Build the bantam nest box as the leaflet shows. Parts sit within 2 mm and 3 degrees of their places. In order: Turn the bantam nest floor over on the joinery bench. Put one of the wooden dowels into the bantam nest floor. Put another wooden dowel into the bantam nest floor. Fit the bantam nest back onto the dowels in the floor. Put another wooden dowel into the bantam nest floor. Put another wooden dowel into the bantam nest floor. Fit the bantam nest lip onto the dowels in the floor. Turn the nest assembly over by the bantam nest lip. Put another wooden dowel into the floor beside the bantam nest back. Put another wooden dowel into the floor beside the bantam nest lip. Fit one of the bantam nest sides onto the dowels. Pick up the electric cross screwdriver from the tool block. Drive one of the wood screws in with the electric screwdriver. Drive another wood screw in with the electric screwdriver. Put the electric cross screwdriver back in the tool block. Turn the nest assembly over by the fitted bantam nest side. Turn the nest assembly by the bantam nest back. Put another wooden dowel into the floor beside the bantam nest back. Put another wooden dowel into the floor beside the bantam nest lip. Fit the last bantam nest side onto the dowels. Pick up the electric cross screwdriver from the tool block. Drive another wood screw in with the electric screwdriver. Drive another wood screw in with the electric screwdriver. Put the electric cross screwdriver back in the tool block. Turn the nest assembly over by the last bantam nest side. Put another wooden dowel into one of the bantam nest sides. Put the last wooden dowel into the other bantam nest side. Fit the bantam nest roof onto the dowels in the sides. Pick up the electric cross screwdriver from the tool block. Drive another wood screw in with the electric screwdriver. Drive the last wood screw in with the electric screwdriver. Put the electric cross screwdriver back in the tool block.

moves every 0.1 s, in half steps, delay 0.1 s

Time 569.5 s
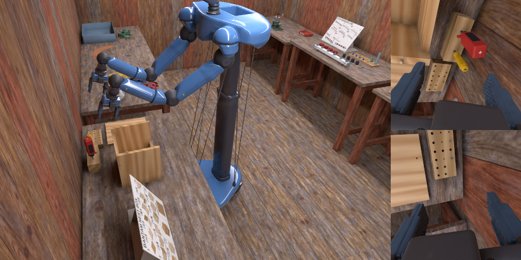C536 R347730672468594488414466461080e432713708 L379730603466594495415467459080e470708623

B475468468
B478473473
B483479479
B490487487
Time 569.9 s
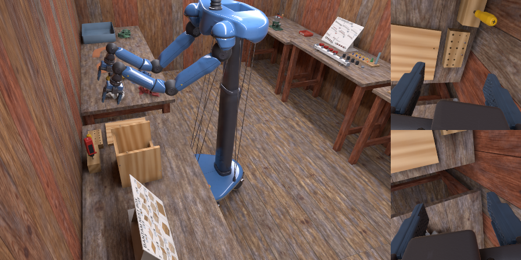C536 R350730708467594491411466469080e438713733 L376730636466594497411467468080e469708644

B497496494
hold
hold
hold
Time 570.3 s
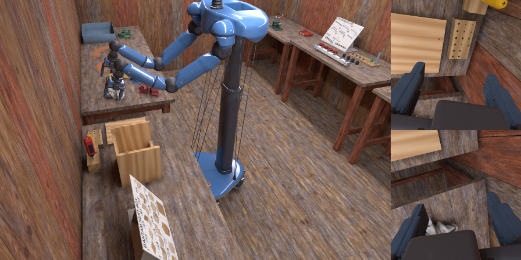C536 R351730713467594491411466470080e438713735 L376730641466594498411467469080e468708646

hold
hold
hold
hold
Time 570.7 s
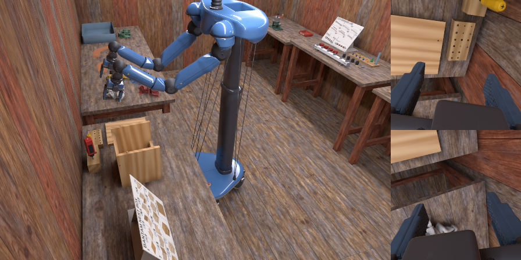C536 R351730713467594492411466470080e438713735 L375730641466594498411467469080e468708646

hold
hold
hold
R502506500e500508500 L502506500e500508500
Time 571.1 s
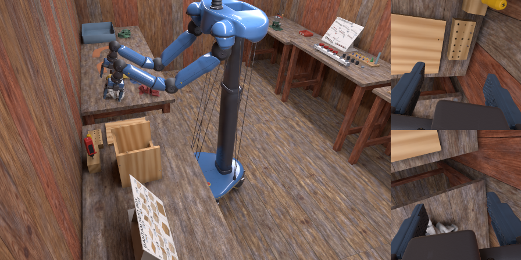C536 R351730713467594492411466470080e438713735 L375730641466594498411467469080e468708646

R502518502e500518500 L502516502e500518500
R502530502e500530500 L502528502e500530500
R500540502e500538500 L500540502e500538500
R498548500e502544500 L498550500e502544500
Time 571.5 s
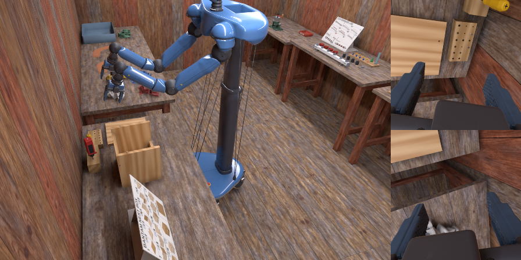C536 R351735713467594492411466470080e439719735 L376735641466594498411467469080e469714646

R498550498e502544500 L498552498e502544500
R500544498e502542500 L502544498e502542500
R502536500e500538500 L502534500e500538500
R502534502e500538500 L502534502e500538500
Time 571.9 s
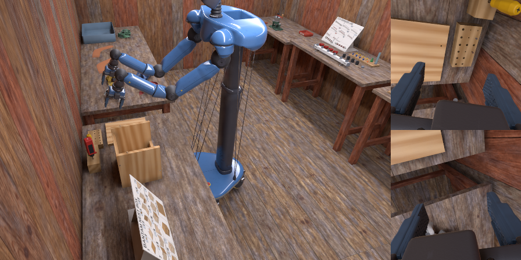C536 R351745713467594492411466470080e439727735 L375745640466594498411467469080e469721646

R502538502e500540500 L502538502e500540500
R500540500e500540500 L500540500e500540500
R500536500e498538500 L500536500e498538500
R500536500e498538500 L500536500e498538500
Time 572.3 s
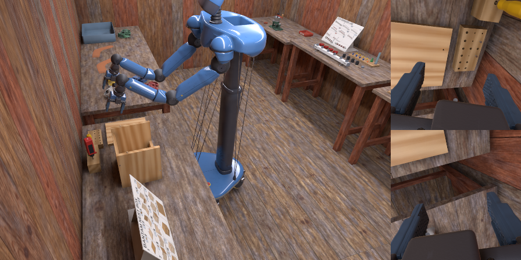C536 R351755713467594492411466470080e439738735 L375755641466594498411467469080e469732646

R500540500e500540500 L500540500e500540500
R502538500e500540500 L502538500e500540500
R502538500e500540500 L502538500e500540500
R500538500e500540500 L500538500e500540500
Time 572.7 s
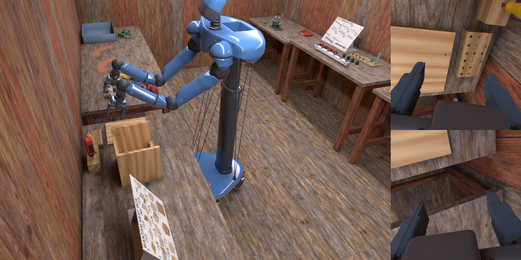C536 R351762713467594492411466470080e439744735 L375762641466594498411467469080e469739646

R500538500e498540500 L500538500e500540500
R500532500e498538500 L500532500e498538500
R500522500e496530499 L500522500e496530499
L500508500
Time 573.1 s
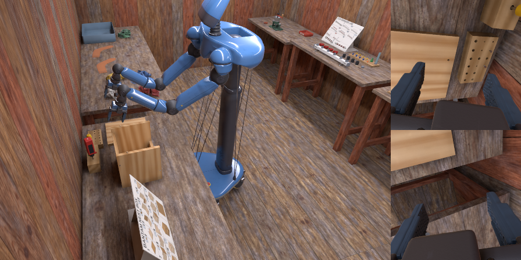C536 R351771713467594492411466470080e439753735 L375771641466594498411467469080e469748646

R502500500
hold
hold
hold
